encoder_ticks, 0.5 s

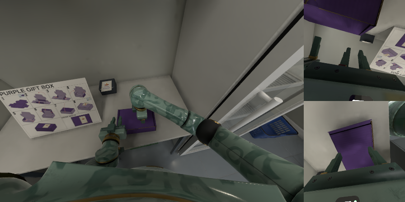R joints 48 -5 -67 85 75 -124 13, 404 87 986, 18 4 -98, -96 -19 -19, 80. L joints -20 29 -36 130 -37 -72 95, 353 218 1000, 92 20 -33, -22 98 -3, 24. Torso joints 462. Base. Head 5 52. Camera 108 7 1493, 62 6 -78, 9 -100 0
2594,1991,1285,3012,2901,634,2197,80,1825,2380,1639,3527,1627,1231,3129,24,462,0,0,2048,2106,2635

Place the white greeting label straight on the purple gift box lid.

2594,1991,1286,3009,2900,637,2193,80,1827,2379,1638,3525,1629,1231,3127,24,462,9,-3,2044,2107,2635
